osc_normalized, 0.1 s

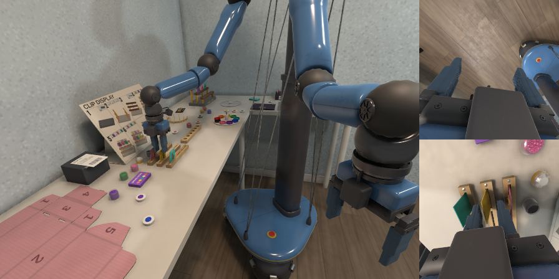R 574 23 68, 0 0 -100, 78 -62 0, 29. L 307 677 146, 0 0 -100, 0 -100 0, 94. Base. Camera 626 856 473, -28 -86 -43, -94 34 -7

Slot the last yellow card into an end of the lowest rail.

[0.000, 0.000, 0.000, 0.000, 0.000, 0.000, 1.00, 0.000, 0.000, 0.000, 0.000, 0.000, 0.000, -1.00, 0.000, 0.000, 0.000]
